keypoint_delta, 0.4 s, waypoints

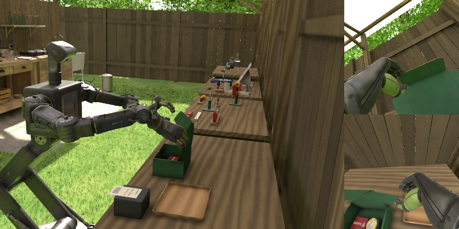R 52 483 1421, 28 72 63, 91 1 -41, 32, tips 15 24 124, 21 70 126, 4 71 125, -12 71 122, -28 73 109. L 8 448 1697, 86 37 -35, -39 92 0, 30, tips 15 -26 124, 21 -71 125, 4 -71 125, -12 -69 121, -28 -74 109. Base. Camera 1514, 1 25 97, 100 -5 0

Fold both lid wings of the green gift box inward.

R501501501504500498496500502t500500500i500500500m500499500r500500500l500500500 L568481575421554467462572473t500501500i500500500m500500501r500499500l500501500 B500500500
